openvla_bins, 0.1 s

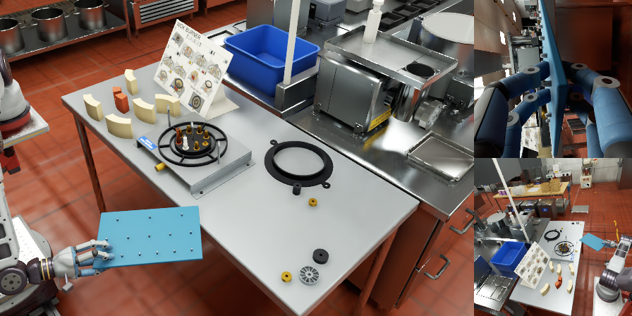R -372 280 1208, 90 -15 40, -14 78 61, 0, tips 18 -8 145, 18 9 145, -18 9 145, -18 -8 145. Base. Camera 1012, 3 -76 -65

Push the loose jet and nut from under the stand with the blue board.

123 124 132 128 118 119 0 128 128 128 128 128 128 128 128 128 128 128 128 128 128 128
